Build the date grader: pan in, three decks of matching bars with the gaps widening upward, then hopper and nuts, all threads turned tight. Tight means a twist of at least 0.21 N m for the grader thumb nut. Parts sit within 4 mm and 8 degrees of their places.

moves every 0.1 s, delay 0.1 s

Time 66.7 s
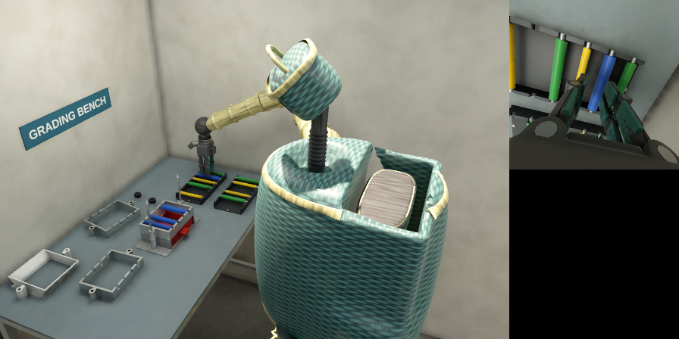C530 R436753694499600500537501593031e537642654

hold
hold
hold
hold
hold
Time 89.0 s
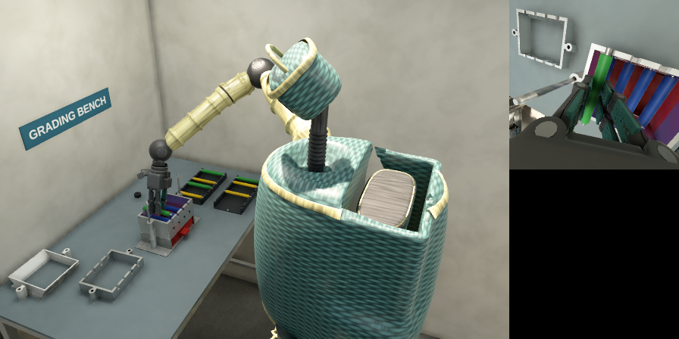C530 R400732580488595471535531588017e504616638

R499512501
R499515500
R500513500
R501511499
R501510500
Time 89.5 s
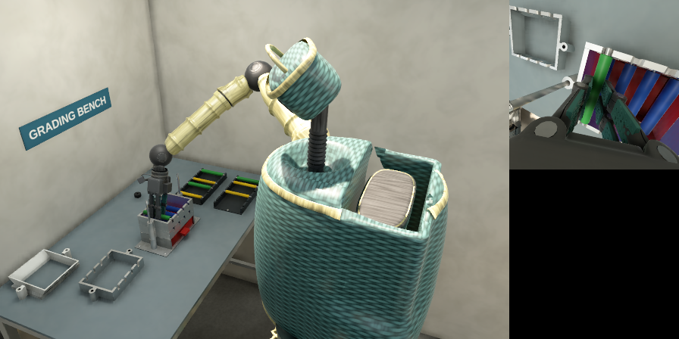C530 R400738580488595471536532588017e502619638

R500506500
hold
hold
hold
R500500500
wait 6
R500500500500500500510
R500500500500500500505
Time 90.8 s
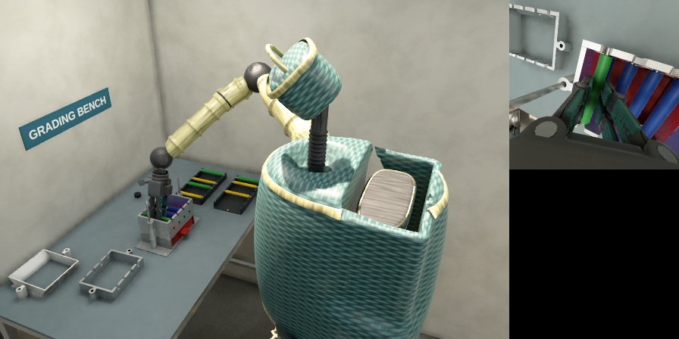C530 R400740580488595471536532588017e501620638

R500500501
hold
hold
R500499499
R501496500
R502487503
